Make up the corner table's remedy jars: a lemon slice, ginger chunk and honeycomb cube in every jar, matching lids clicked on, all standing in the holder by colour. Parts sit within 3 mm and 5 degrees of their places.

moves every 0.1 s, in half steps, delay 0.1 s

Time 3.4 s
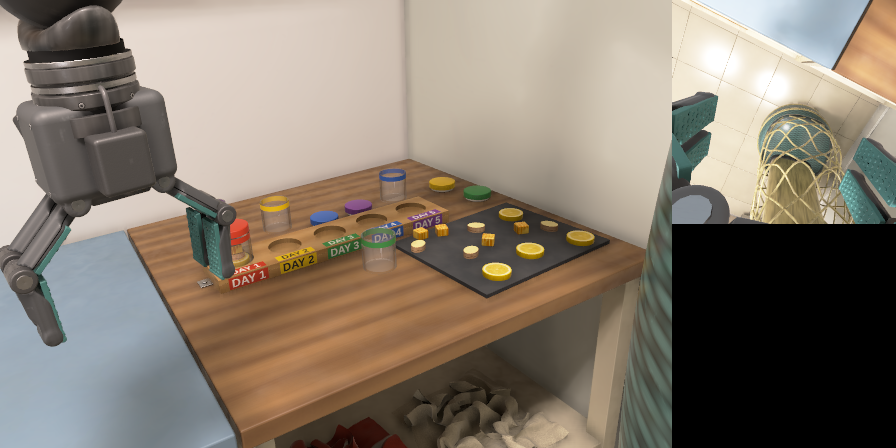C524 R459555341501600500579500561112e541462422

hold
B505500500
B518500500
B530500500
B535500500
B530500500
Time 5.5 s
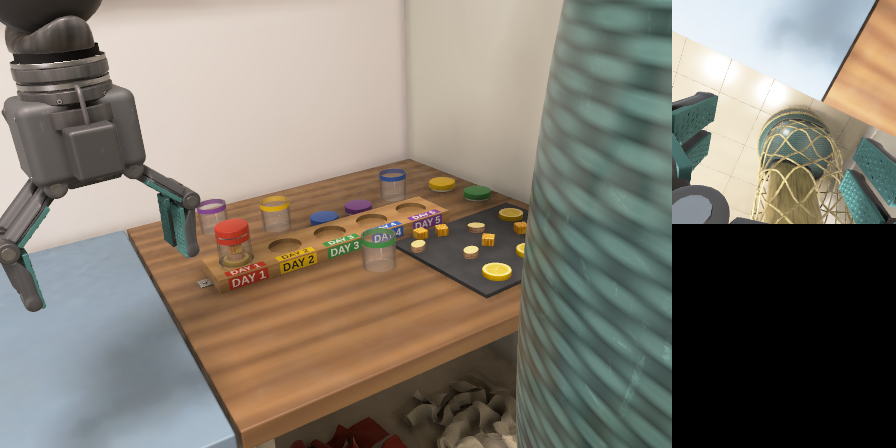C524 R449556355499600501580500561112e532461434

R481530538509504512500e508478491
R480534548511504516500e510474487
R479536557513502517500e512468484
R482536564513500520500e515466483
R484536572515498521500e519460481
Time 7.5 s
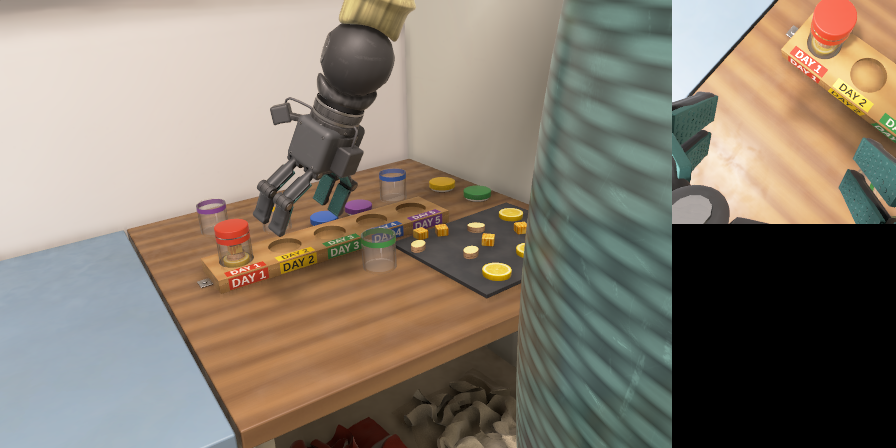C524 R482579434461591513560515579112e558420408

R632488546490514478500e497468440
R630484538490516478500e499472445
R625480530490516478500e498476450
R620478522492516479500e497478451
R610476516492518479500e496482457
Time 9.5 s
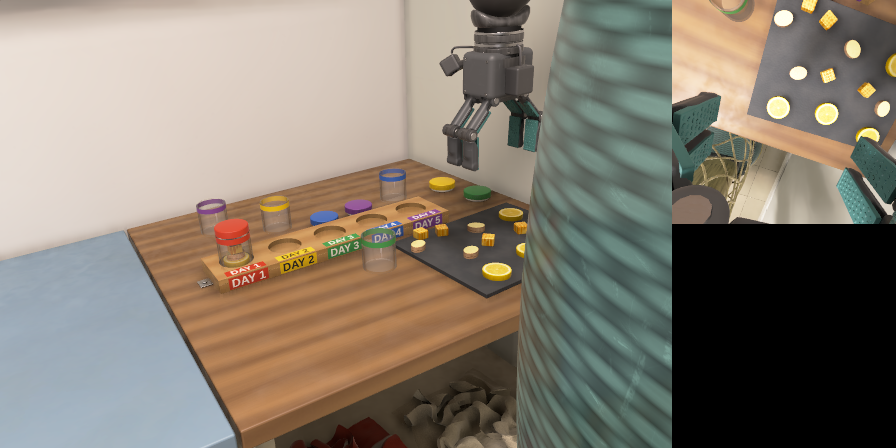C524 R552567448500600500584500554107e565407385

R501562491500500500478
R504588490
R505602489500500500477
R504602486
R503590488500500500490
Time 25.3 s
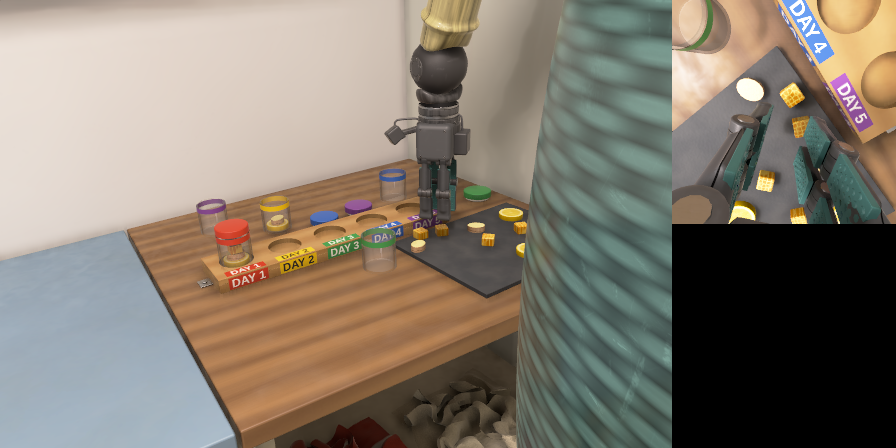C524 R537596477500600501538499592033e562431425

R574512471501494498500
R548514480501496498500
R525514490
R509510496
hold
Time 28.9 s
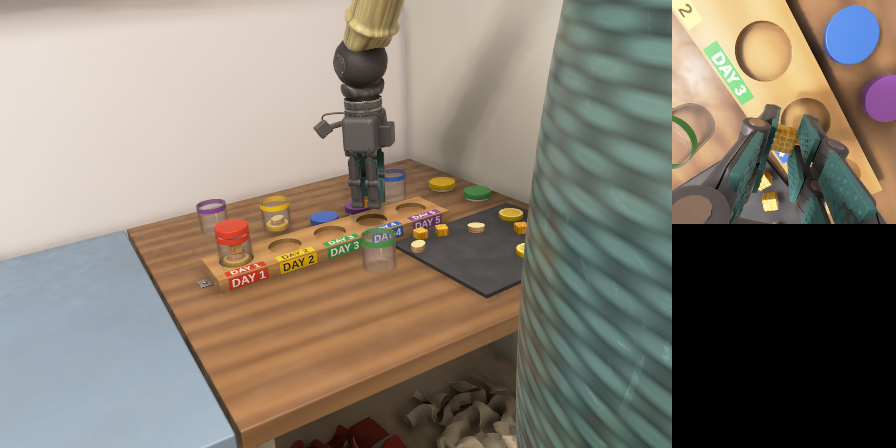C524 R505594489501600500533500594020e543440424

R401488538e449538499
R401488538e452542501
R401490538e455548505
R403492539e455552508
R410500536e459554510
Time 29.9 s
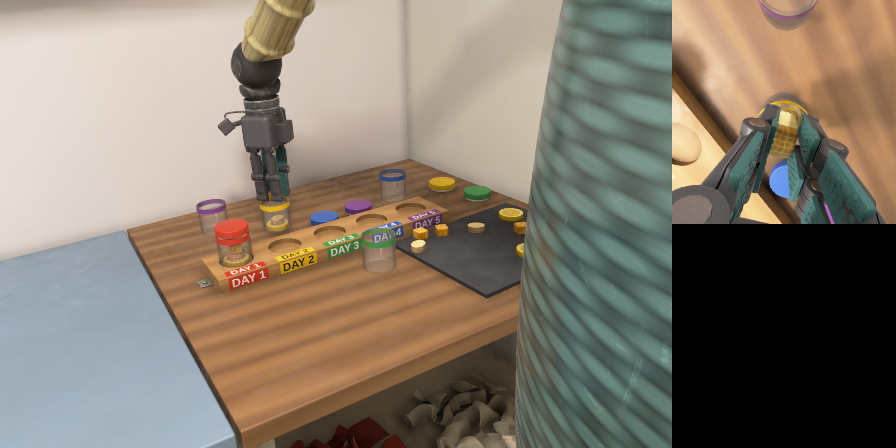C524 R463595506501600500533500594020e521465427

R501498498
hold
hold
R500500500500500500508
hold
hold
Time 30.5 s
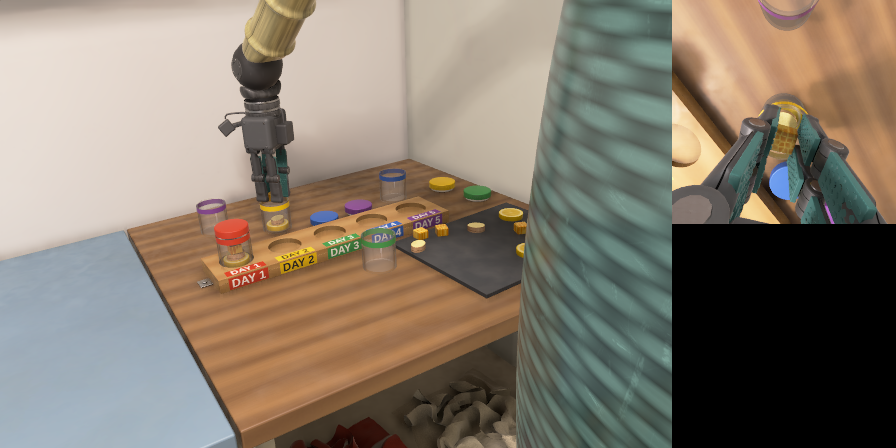C524 R464595506500600500533499594020e521465427

hold
hold
hold
R507490497
R517480492
R542480481
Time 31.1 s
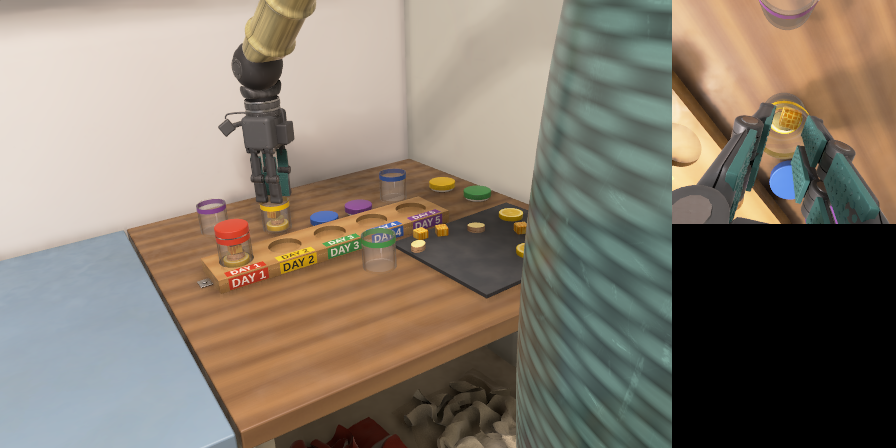C524 R464595505500600500533500594028e521464427

R568488469500502500506
R587496462
R596502458
R598504455
R598506455498502499505
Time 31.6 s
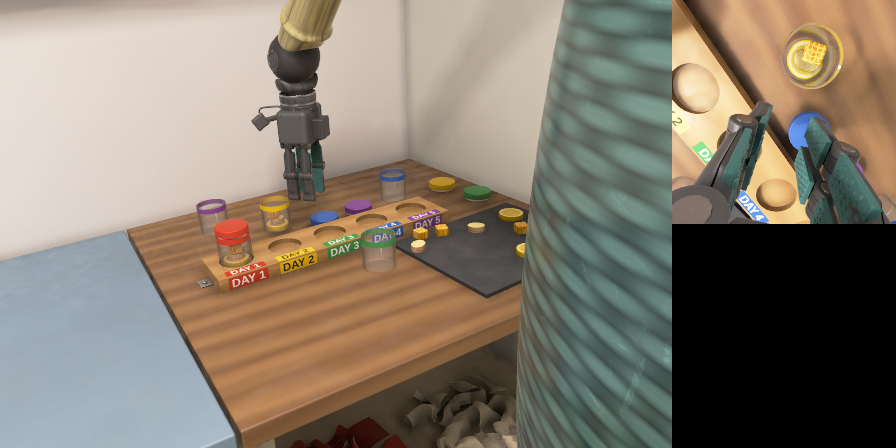C524 R483592497500600501534499594034e531450424

R597506457e542458493
R599506458498502499500e542460493
R599506458
R598506455498502499506
R599506458
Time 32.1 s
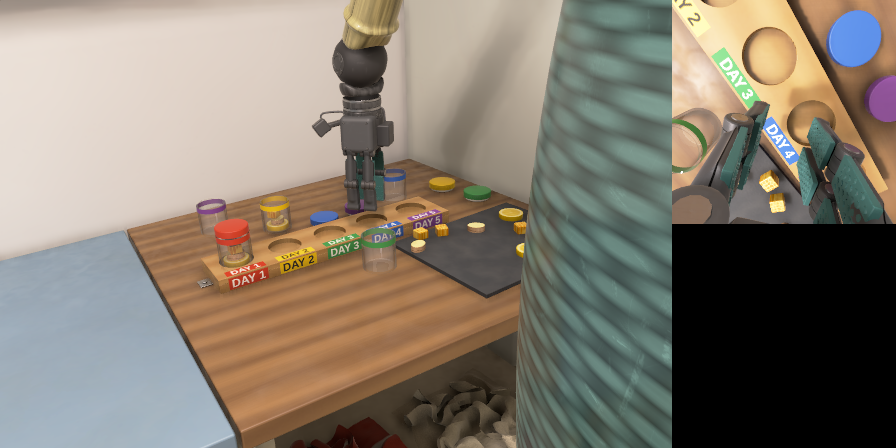C524 R510594485500600501535500594039e544438423

R599506458
R597508457
R597508457499502497505
R597506457
R597506457500502500506
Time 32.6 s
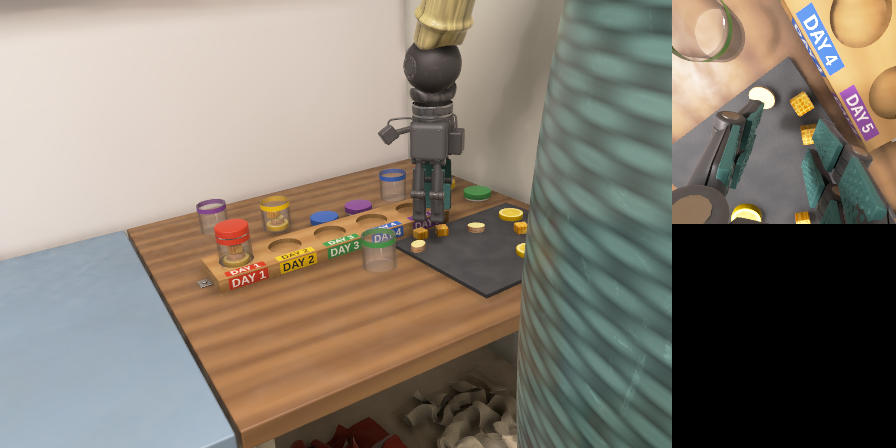C524 R537596473500600500536500593050e559430423

R597506457500502500500
R599508458
R590508461499502497500
R578510466
R552514476
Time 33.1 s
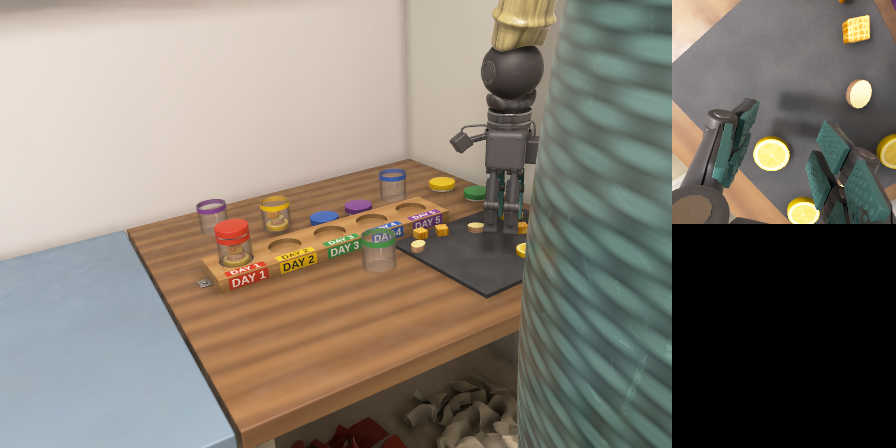C524 R561597463499600500537500593056e576426424

R530516486
R512510496
hold
R498498499
hold
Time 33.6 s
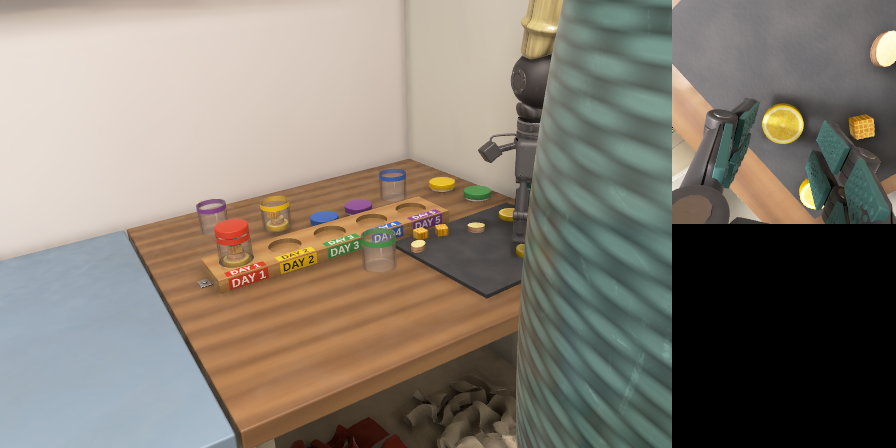C524 R571600458500600500538500593056e580427426

R498502499500500500496
R498508499
R498516499
R498526499
R500532500
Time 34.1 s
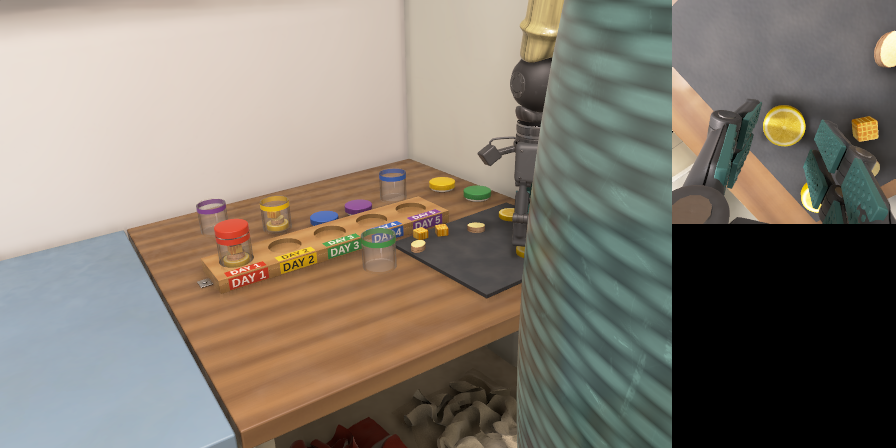C524 R571602458500600500538500593052e579428428

R500526500
R500514500
R499506497
hold
hold
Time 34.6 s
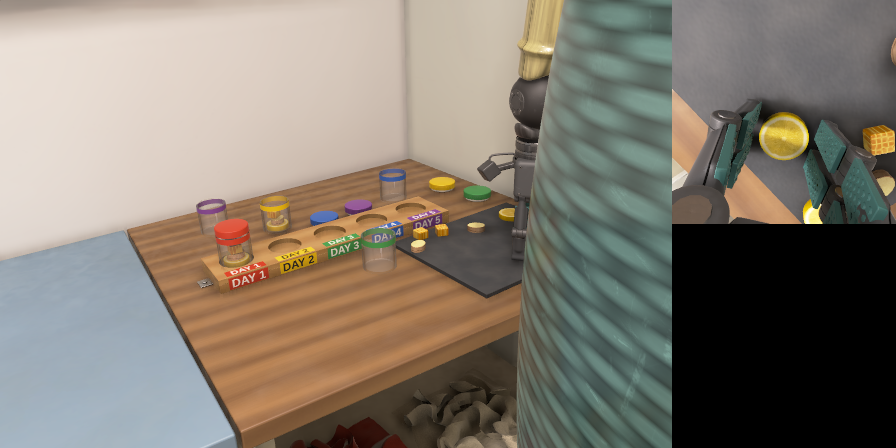C524 R571608458500600500538500593052e578433432

R500498500500500500489
R500498500
hold
hold
hold
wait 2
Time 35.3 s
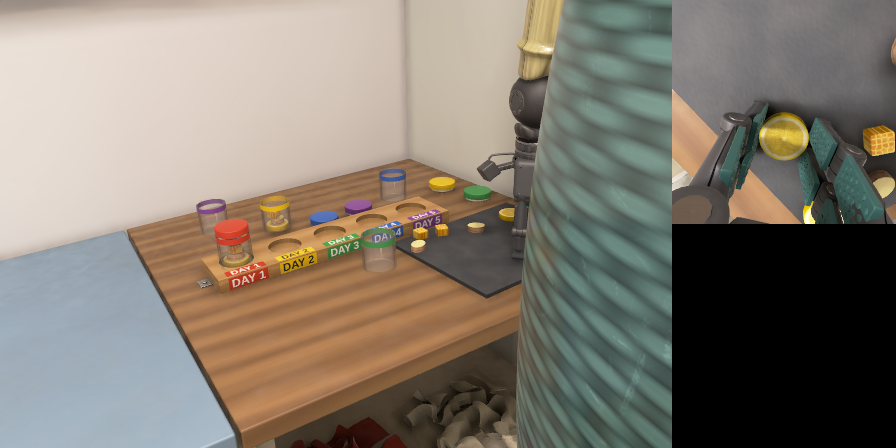C524 R571608458500600500538500593041e578432432

R498488499
R493476500
R474462500
R452454498
R426458499
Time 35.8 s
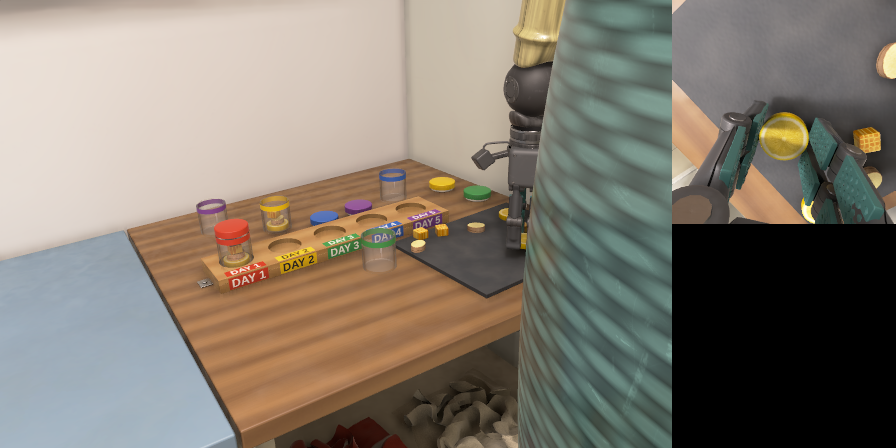C524 R569603458500600500538500593041e577429428

R408468500e438486459
R401476500e434492462
R401478500e439496465
R401478500e444498468
R401478500e446500469
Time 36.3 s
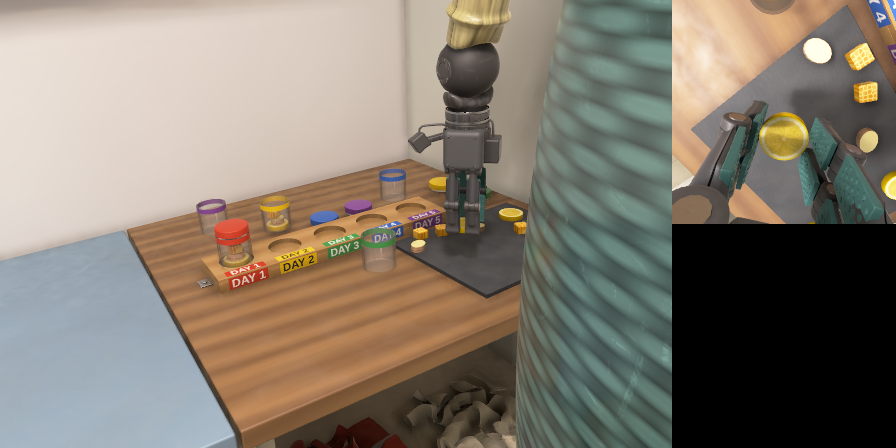C524 R545595458501600500538499593041e561425417

R401484500e446504474
R401488500e446510476
R408494500e449514480
R420498500e457514485
R445504501e471514494
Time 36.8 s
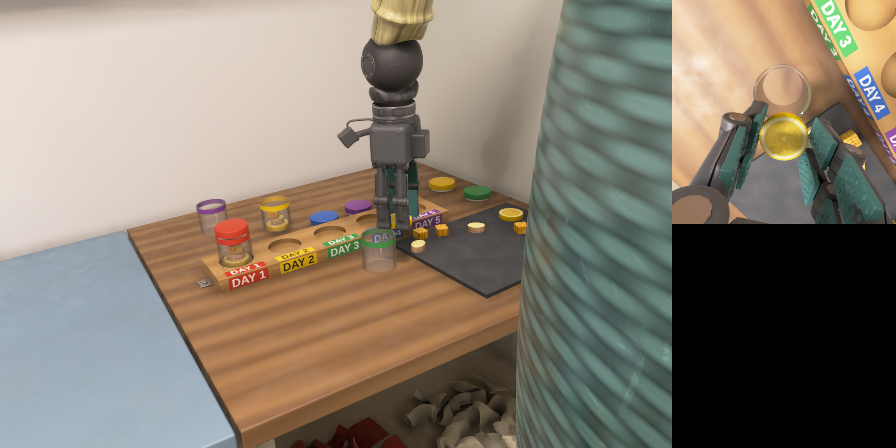C524 R516591459501600500538499593041e545427409

R469508500e483510501
R488506500e495506504
Re501500503
hold
hold
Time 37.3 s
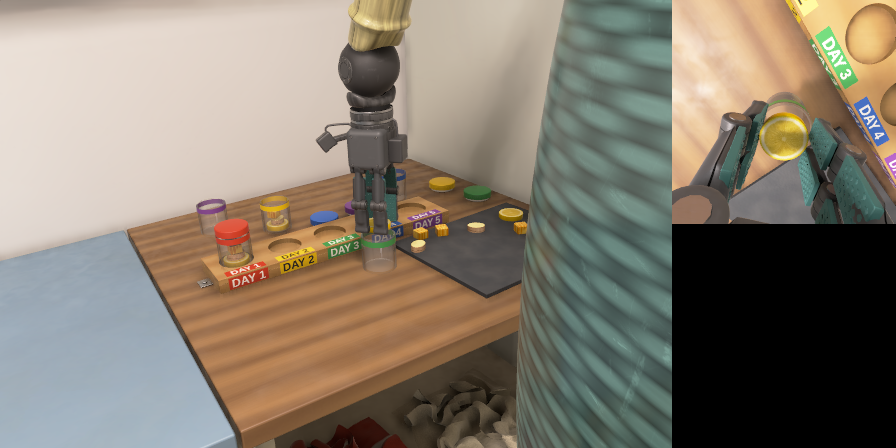C524 R510592459501600500538500593041e540429408

hold
R502504501
R502510501
R500514500
R500512500500500500510
R500508500
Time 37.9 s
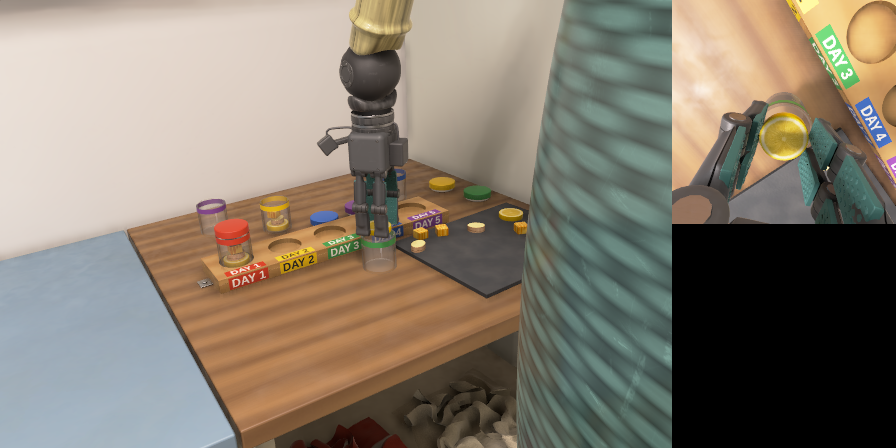C524 R510594459500600500538500593041e540430409

hold
hold
hold
hold
R503490502
R513482506500498500497
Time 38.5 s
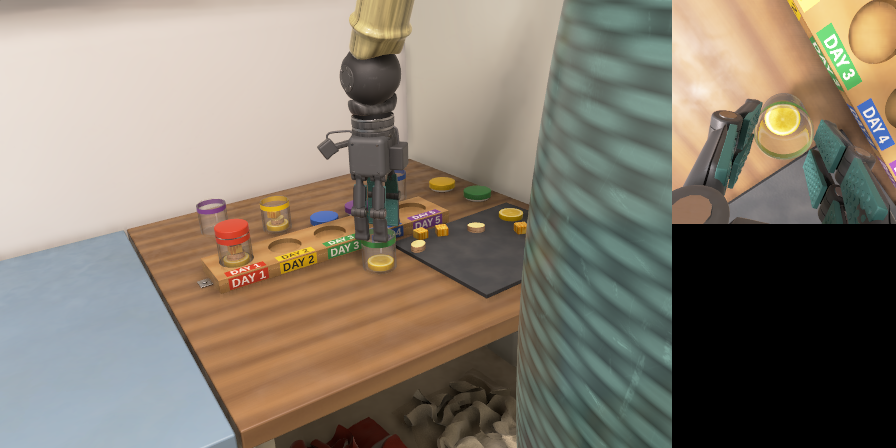C524 R510595459500600500538500593051e540431410

R534482517500496500500
R557486530500494500494
R575496542500492500500
R584504547500490500497
R587512546500490500500
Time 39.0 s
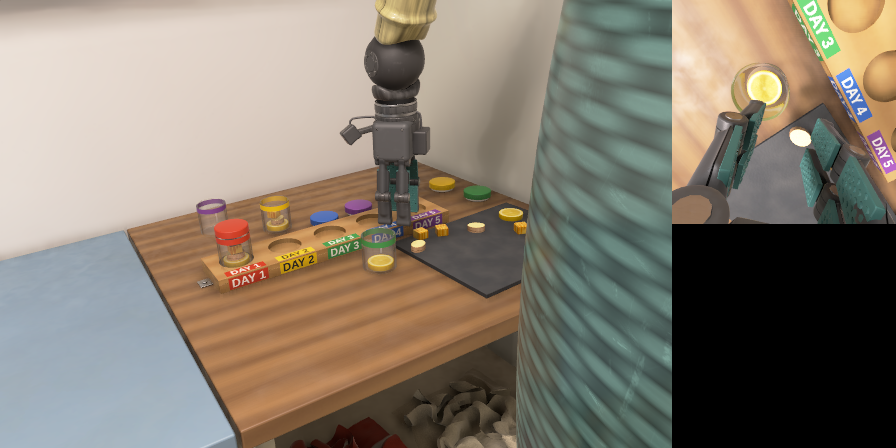C524 R521591465500600500534500594045e550428414

R585516545500490500496
R584518547500490500500e555514544
R582518546501490498497e551514539
R575518542501490498500e550516538
R563520534501492498500
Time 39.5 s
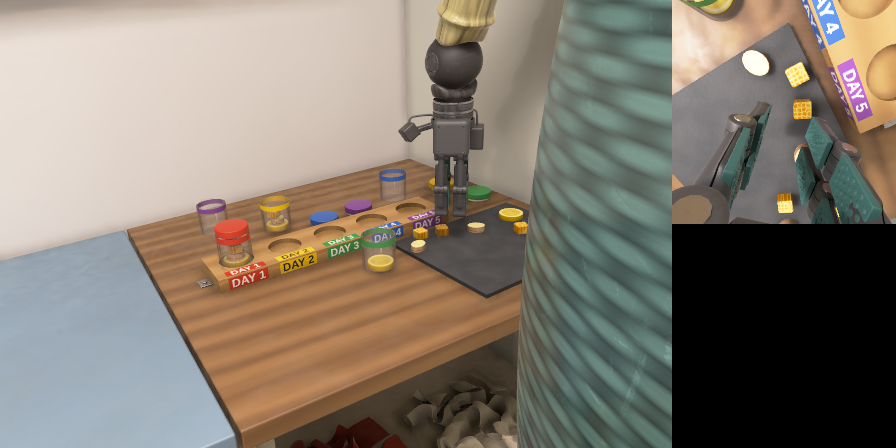C524 R545596478500600500524500597035e567431427

R542520523501494498500
R521516511
R507508504
R500502500
hold
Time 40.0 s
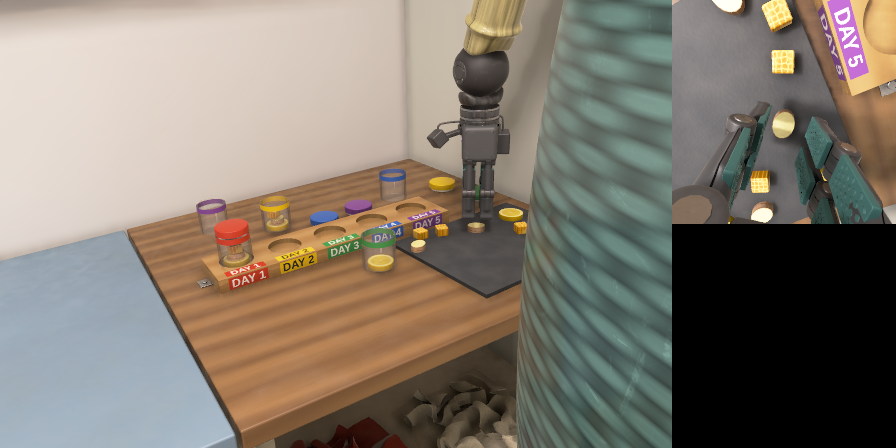C524 R555600484500600500520500598035e574435433

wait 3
R498498499
hold
R498498499
hold
hold
R499506497500500500496
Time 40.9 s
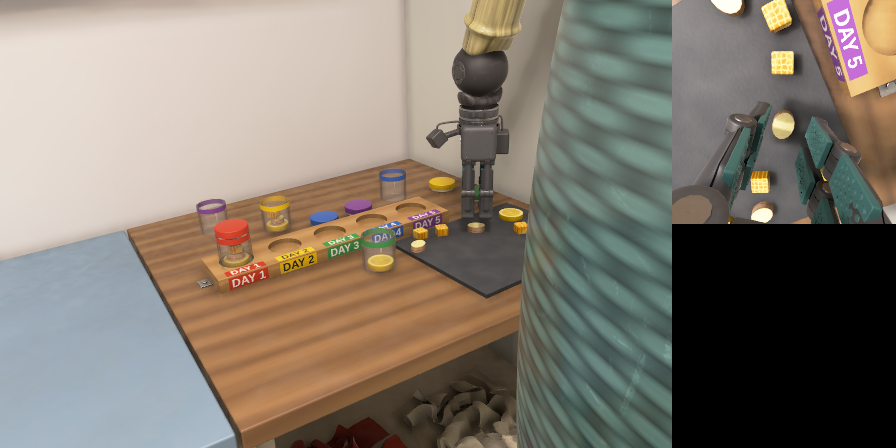C524 R555600484501600500520500598035e574435433

R498516499
R498528499
R500534500
R501526498
R500514500
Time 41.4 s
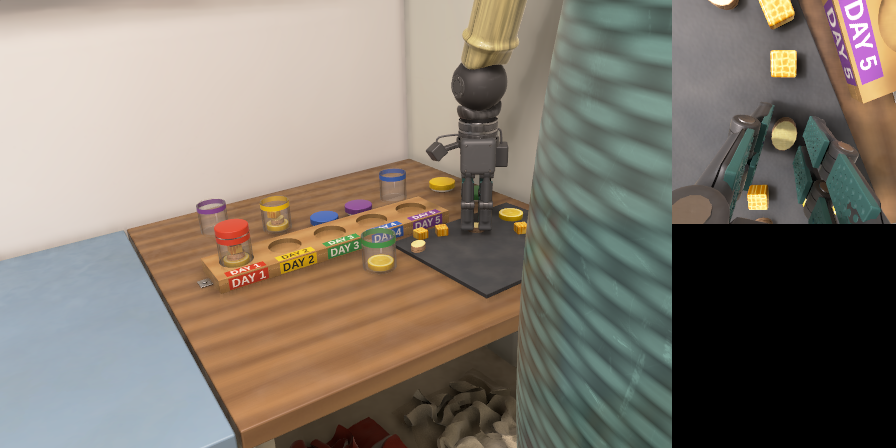C524 R555606483501600500520500598031e572438436

hold
hold
R500500500500500500488
hold
hold
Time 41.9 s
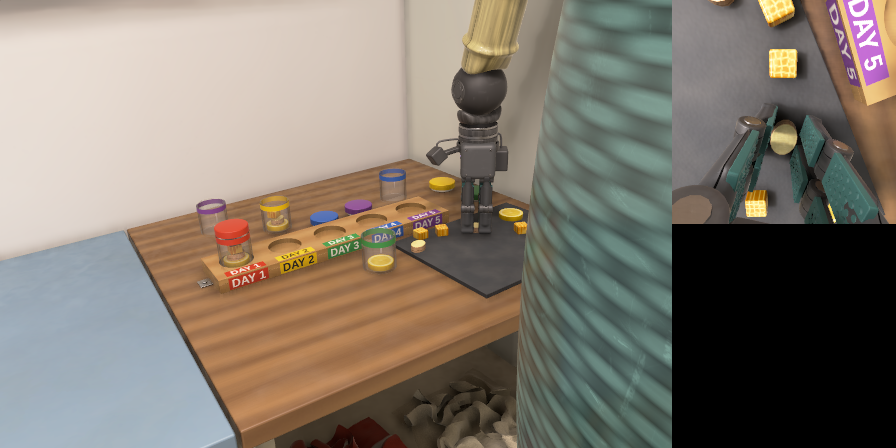C524 R555608484501600500520500598020e572440437

hold
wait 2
R498488496
R491474495
R476458485
R455448474
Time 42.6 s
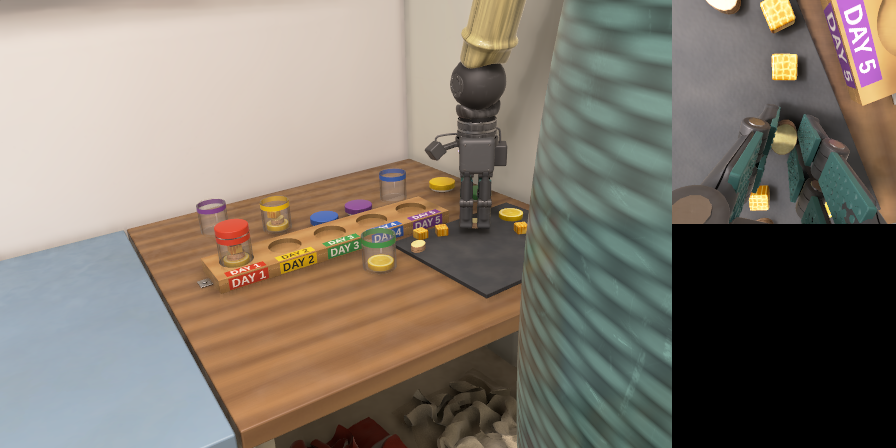C524 R553604483500600500520500598020e572438436

R433452461
R416462453
R409470449
R408472451
R409476449
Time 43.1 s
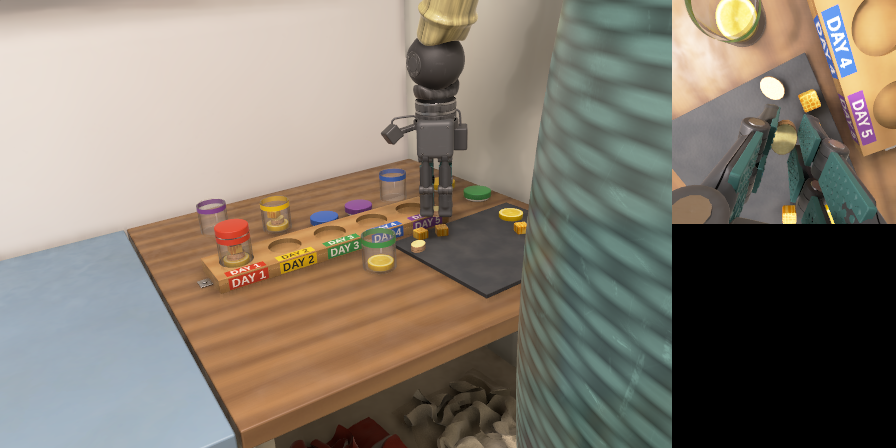C524 R533593472501600500520500598020e561429422

R411484450e444492454
R418498454499500502500e445502464
R428510460
R455520474
R479522489
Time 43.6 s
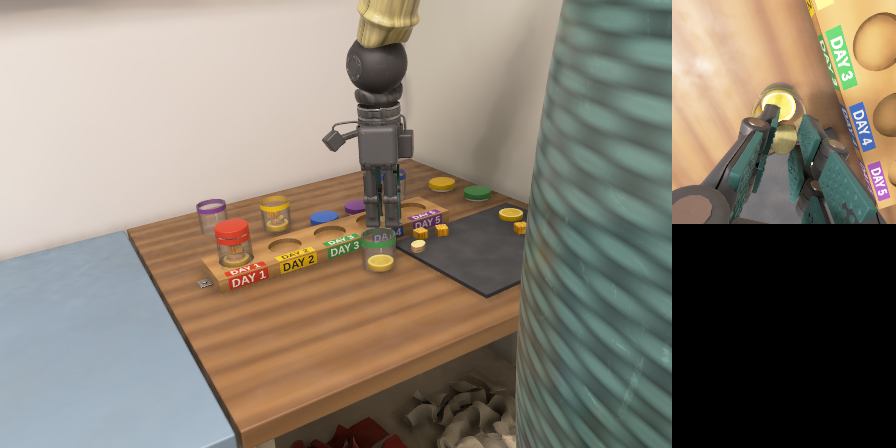C524 R511592460501600500520500598020e545428411

R492514498
hold
hold
hold
R502500501500500500511
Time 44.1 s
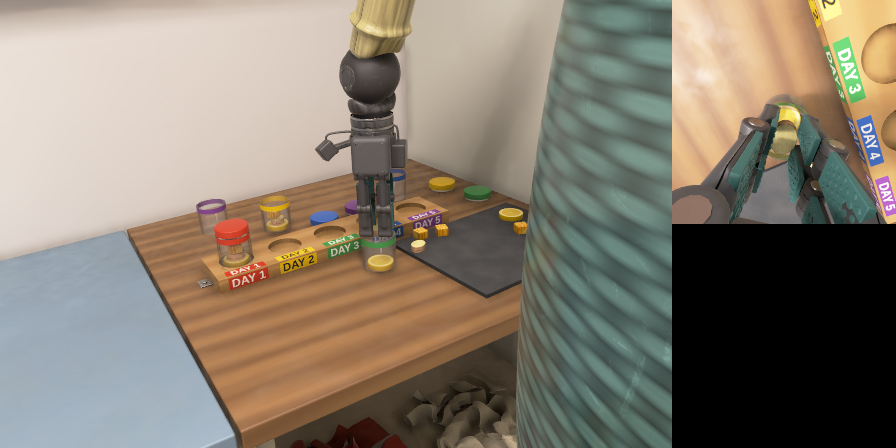C524 R510595459500600500520500598020e542431412

hold
hold
R499498497
hold
hold
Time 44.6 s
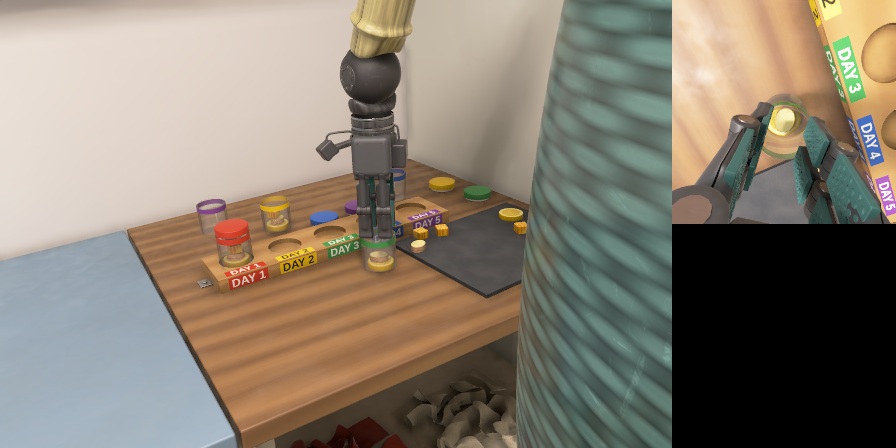C524 R510594459500600500520500598031e542430412

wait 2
R506490501500498500500
R516482505500496500500
R541482514500494500500
R567488520500490500500
R586498527500488500500
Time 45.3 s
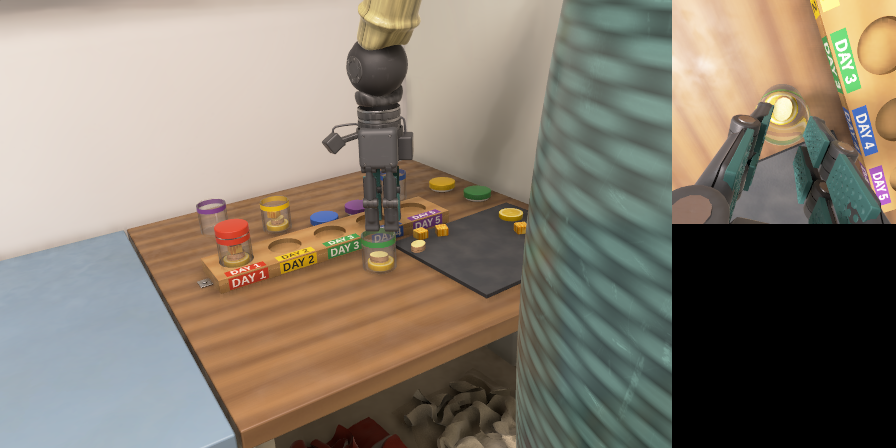C524 R514592460500600500517500599031e547428412

R596506531500488500500
R597510529500486500500
R597510529501486498500
R599512530501486498500
R597512529501486498500
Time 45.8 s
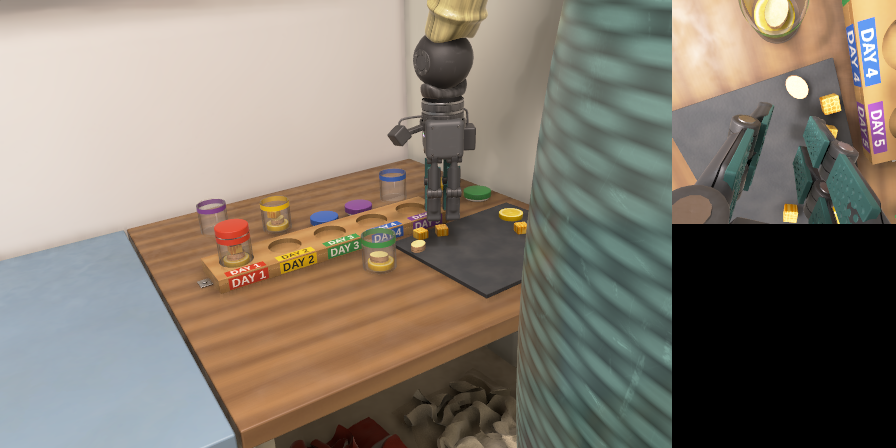C524 R539593468500600500505500600031e567427422

R599514530500488500500
R597514529500488500500
R589514527501488498500
R575516523501488498500e542512519
R549516516501492498500e526512516
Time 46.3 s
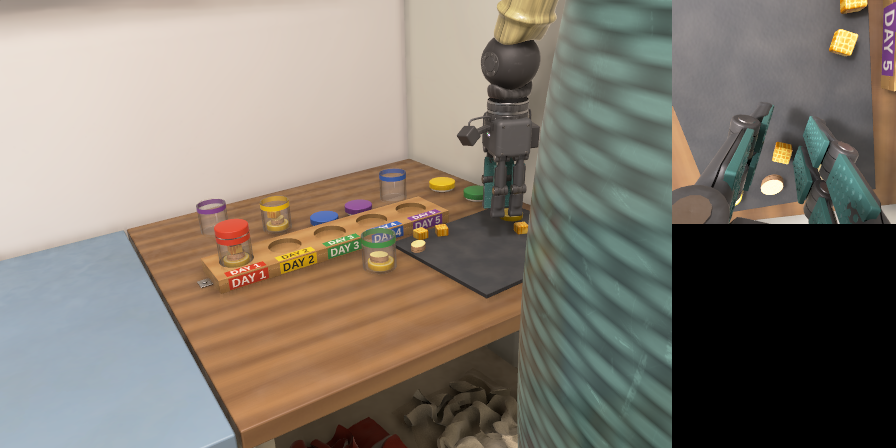C524 R566597476499600500493500600031e588430431

R525516509501496498500
R510510504
hold
hold
hold
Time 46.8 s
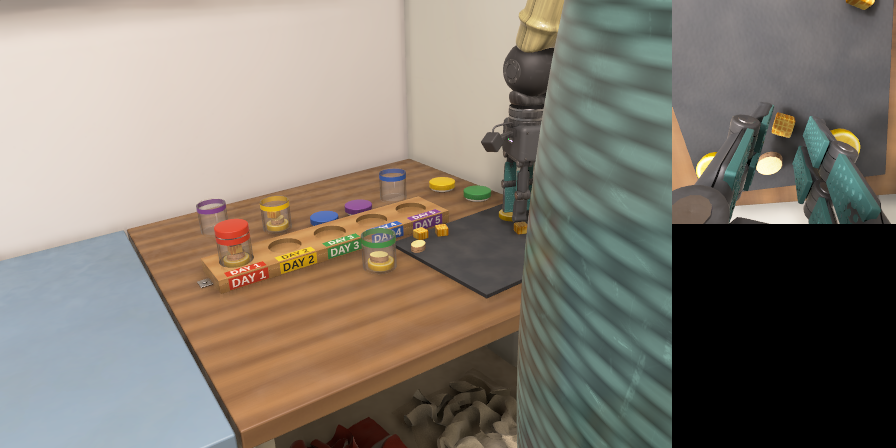C524 R573600479500600500488500599031e593432434

R499506497500500500497
R499516497
R498528499
R497532501
R498526499
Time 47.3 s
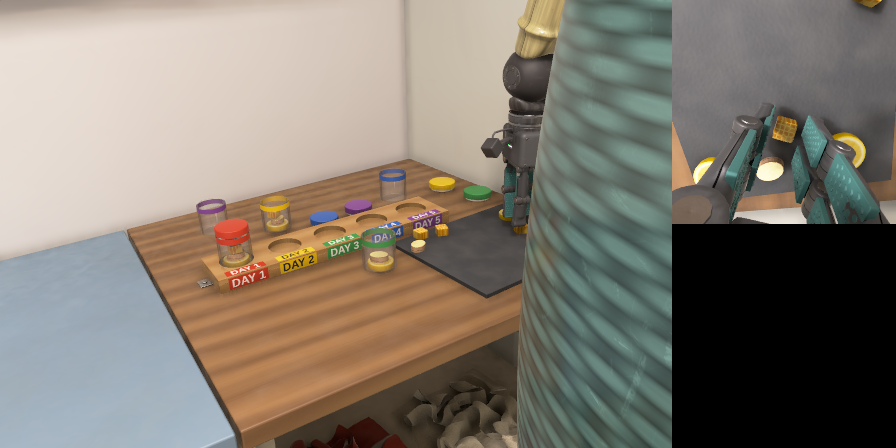C524 R573603478500600500488500599028e591434436

R499514497
R498504499
hold
hold
R500500500500500500491
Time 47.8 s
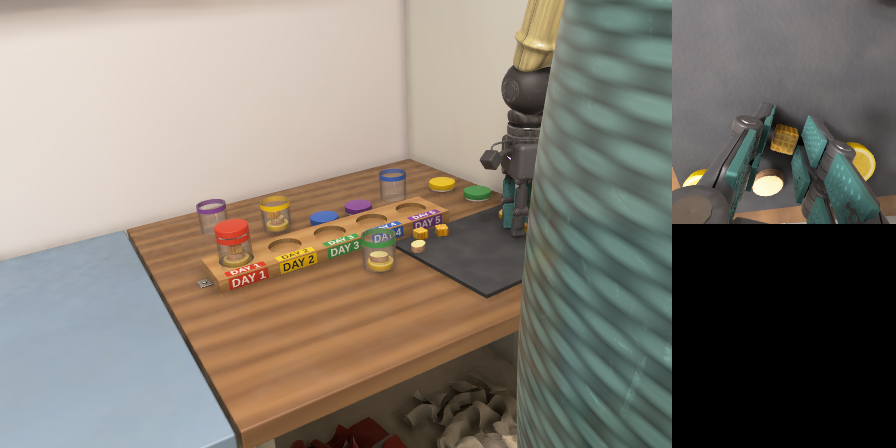C524 R573608478500600500488500599028e590437439

hold
hold
hold
hold
hold
R498486499501502498500
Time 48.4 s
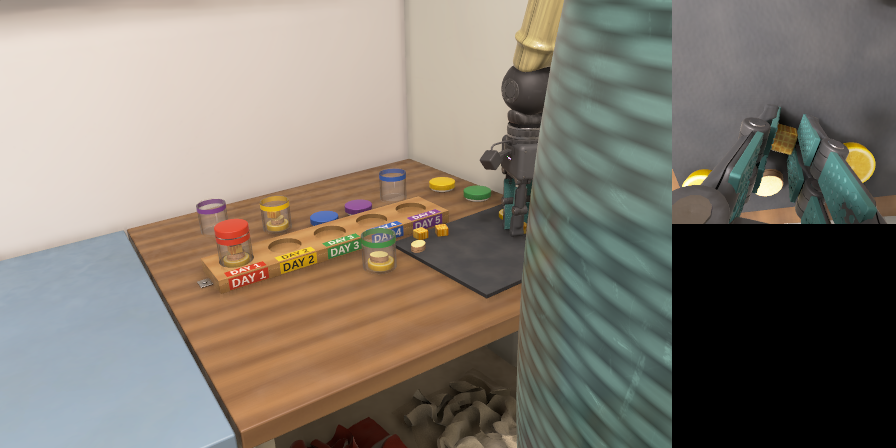C524 R573608478500600500488500599020e590437439

R490472496501504498500
R468458487500506500500
R444452480500508500500
R420460474500508500500
R403472471500510500500
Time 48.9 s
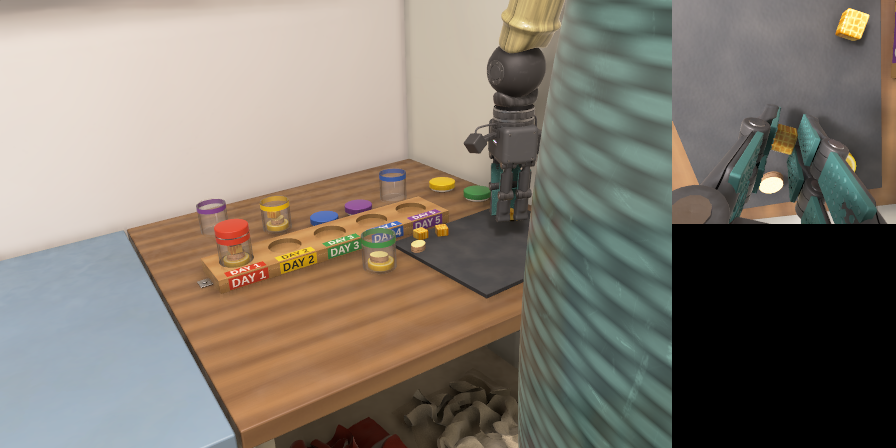C524 R567600476500600500493500600020e586431432

R397478469500510500500
R398478468499510502500
R396478467499510502500
R396480467499510502500
R396484467500510500500e425496458
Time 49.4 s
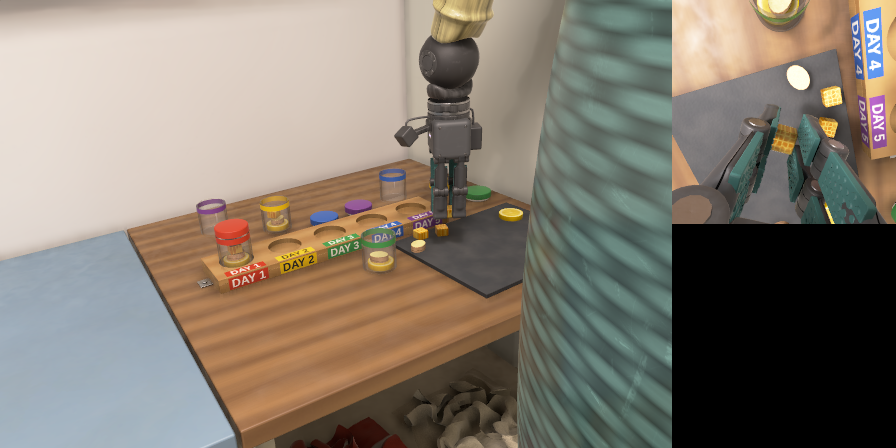C524 R539593468500600501502499600020e566427422

R398488468500510500500e426500459
R406498470499510502500e434508469
R419508476499508502500
R447518486499506502500
R475522491
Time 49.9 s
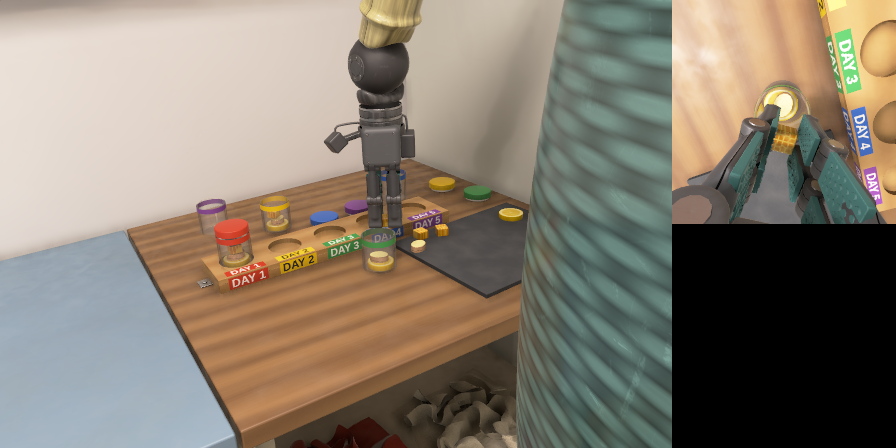C524 R512592460501600500512499599020e546428412

R492514498
hold
hold
R500500500500502500508
hold
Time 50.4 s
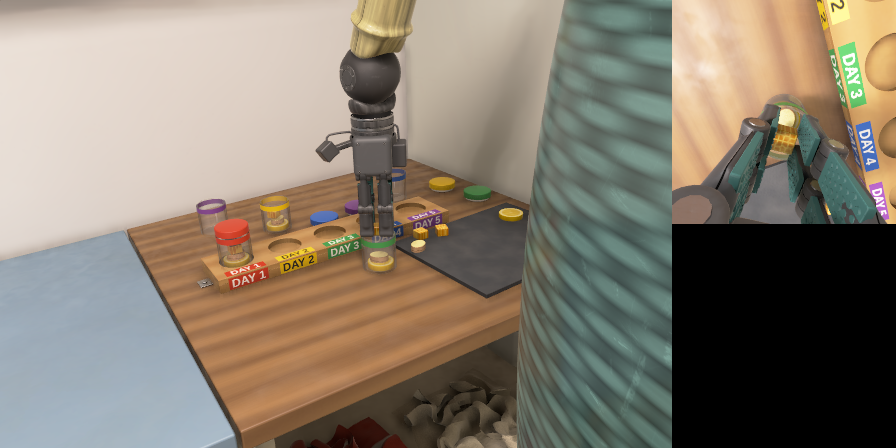C524 R510595459500600500513500599020e543431413

hold
hold
R501498498
hold
hold
R500500500
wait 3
R503490502
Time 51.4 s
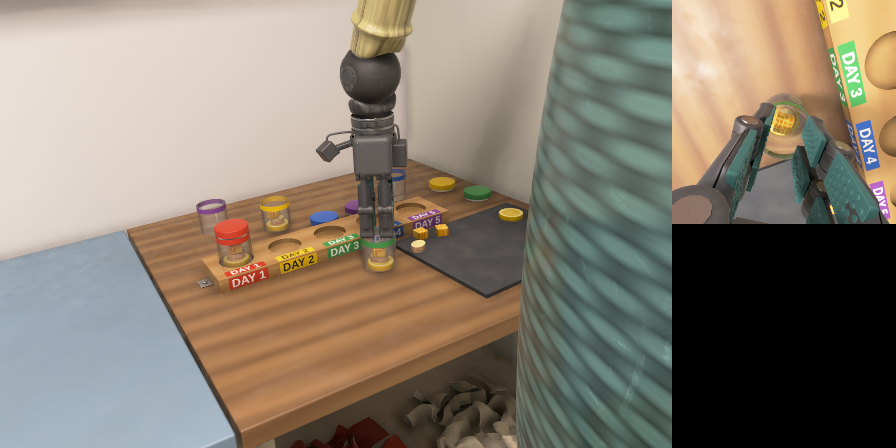C524 R510595459500600500513500599028e543430413

R512482507500502500504
R535482519500504500500
R557488530500506500508
R573496542500508500500
R583502549500510500504
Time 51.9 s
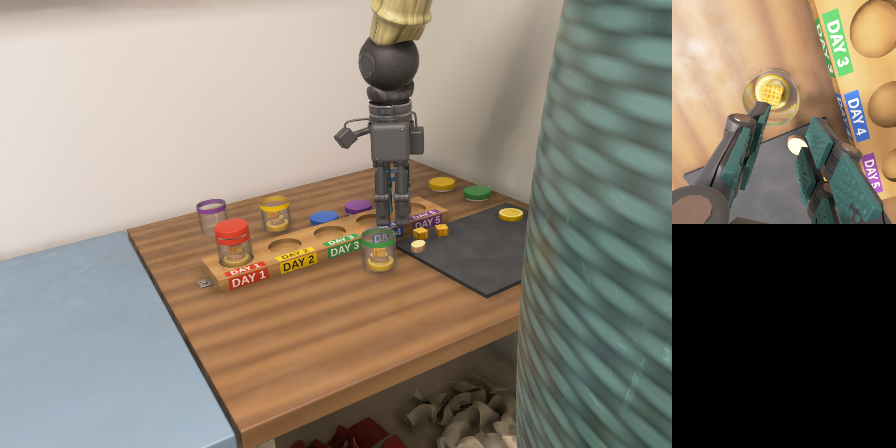C524 R519591464500600500517500599036e549428414

R586508548500510500500
R586510548500510500504
R586510548501510498500
R586510548501510498504
R584512550501510498500
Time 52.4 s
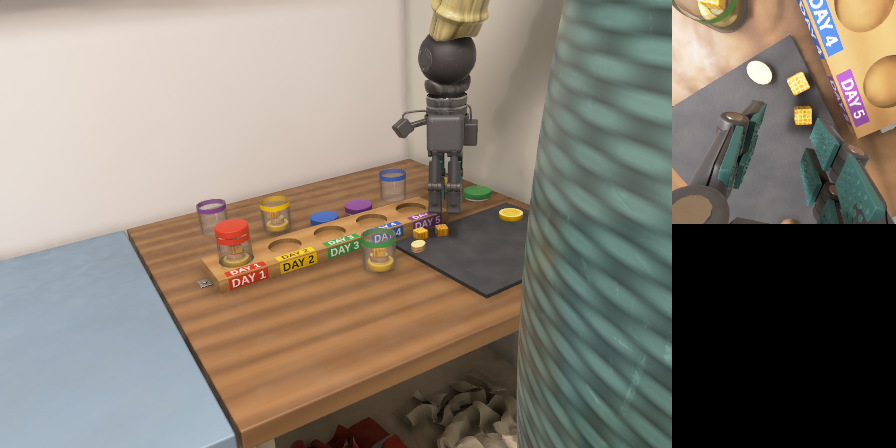C524 R542593478500600500526500597047e565429424

R584512550501510498504e545514530
R584510550501510498500e546514528
R584510547500510500504e549514528
R577512543502508501500e547516527
R564514537503506499500e539518524
